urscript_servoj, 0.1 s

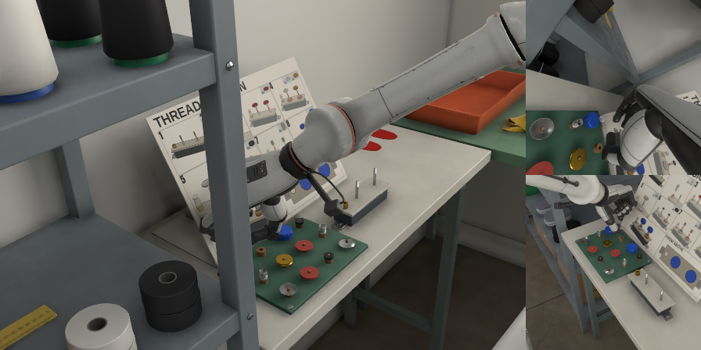R joints -24 4 120 18 11 -54, 603 254 50, 32 -14 -94, 64 76 11, 13, tips 24 42 155, 24 91 157, 9 62 105, -14 57 94, -30 55 84. Torso joints 304. Base. Camera -41 831 656, 62 -62 -48, -72 -69 -5
servoj([-0.4174, 0.0698, 2.0933, 0.3180, 0.1974, -0.9447])
rq_move(231)
set_thumb([0.024, 0.042, 0.155])
set_index([0.024, 0.091, 0.157])
set_middle([0.009, 0.062, 0.105])
set_ring([-0.014, 0.057, 0.094])
set_little([-0.030, 0.055, 0.084])
set_torso([0.304])
set_base([0.000, 0.000, 0.0000])

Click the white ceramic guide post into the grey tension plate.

servoj([-0.3970, 0.0878, 2.0707, 0.6088, 0.2576, -1.3654])
rq_move(232)
set_thumb([0.025, 0.042, 0.156])
set_ring([-0.014, 0.057, 0.093])
set_little([-0.030, 0.056, 0.084])
